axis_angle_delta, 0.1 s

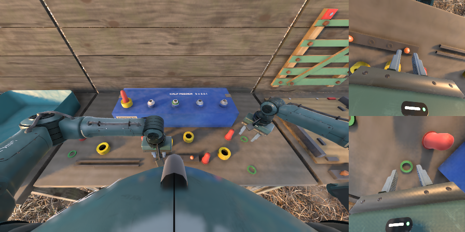R 440 -381 35, 0 1 -100, 70 71 1, 51. L 332 67 50, 1 2 -100, -1 100 2, 30. Base. Head 0 48. Camera 108 0 555, 67 0 -74, 0 -100 0

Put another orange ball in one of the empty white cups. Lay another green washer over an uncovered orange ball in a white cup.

right position: -0.2 0.0 -1.9
left position: -0.2 0.0 -1.8
head: 0.0 -0.1
